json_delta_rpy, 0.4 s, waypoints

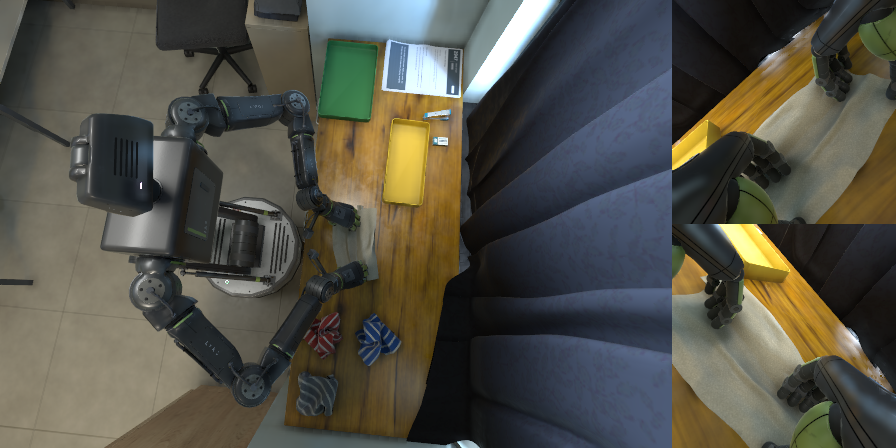R 503 -118 765, 0 4 -100, 89 46 2, 46, tips 15 16 124, 21 77 125, 4 77 125, -13 77 122, -28 78 109. L 470 36 766, 2 -3 -100, -99 16 -3, 46, tips 15 -16 124, 21 -77 125, 4 -77 125, -13 -77 121, -28 -78 110. Base. Camera 467 -190 1922, -2 20 -98, 100 8 0

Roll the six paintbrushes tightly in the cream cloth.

{"right": {"position": {"x": 1.7, "y": -0.4, "z": -4.3}, "rotation": {"roll": -0.5, "pitch": 0.5, "yaw": 0.0}, "grip": 0.27, "thumb": {"thumb_x": 1.3, "thumb_y": 14.8, "thumb_z": -2.1}, "index": {"index_x": 0.0, "index_y": -8.1, "index_z": -1.0}, "middle": {"middle_x": 0.0, "middle_y": -5.6, "middle_z": -1.3}, "ring": {"ring_x": 0.0, "ring_y": -6.4, "ring_z": 0.0}, "little": {"little_x": 0.7, "little_y": -6.7, "little_z": 0.0}}, "left": {"position": {"x": 1.6, "y": 0.4, "z": -4.3}, "rotation": {"roll": 0.0, "pitch": 0.7, "yaw": 0.0}, "grip": 0.26, "thumb": {"thumb_x": 1.0, "thumb_y": -14.7, "thumb_z": -2.2}, "index": {"index_x": 0.0, "index_y": 7.6, "index_z": -1.2}, "middle": {"middle_x": 0.0, "middle_y": 5.6, "middle_z": -1.2}, "ring": {"ring_x": 0.0, "ring_y": 6.5, "ring_z": 0.0}, "little": {"little_x": -0.1, "little_y": 6.4, "little_z": 0.0}}, "base": {"forward": 0.2, "left": 0.0, "turn_left": 0.0}}
